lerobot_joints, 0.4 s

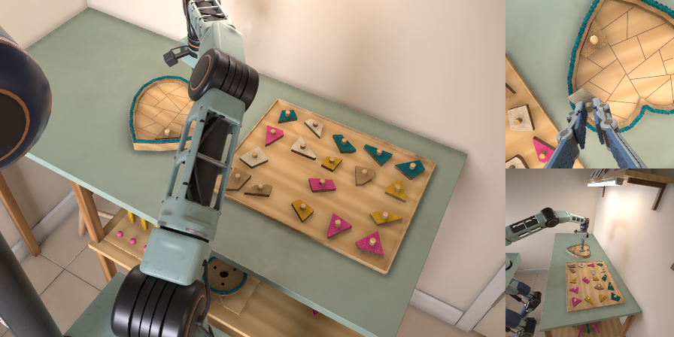R joints -13 62 39 52 -35 75 -122, 611 318 100, 0 0 -100, 25 97 0, 12. Torso joints 323. Base. Camera -196 -251 974, 58 30 -75, 50 -87 4
{"j1.pos": -12.8, "j2.pos": 62.0, "j3.pos": 38.8, "j4.pos": 52.4, "j5.pos": -35.2, "j6.pos": 75.0, "j7.pos": -121.8, "grip.pos": 9, "t1.pos": 323.0, "forward.pos": 0.0, "left.pos": 0.0, "turn_left.pos": 0.0}

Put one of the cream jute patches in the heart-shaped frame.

{"j1.pos": -13.8, "j2.pos": 64.3, "j3.pos": 39.2, "j4.pos": 51.1, "j5.pos": -36.4, "j6.pos": 74.1, "j7.pos": -126.7, "grip.pos": 0, "t1.pos": 323.1, "forward.pos": 0.0, "left.pos": 0.0, "turn_left.pos": 0.0}
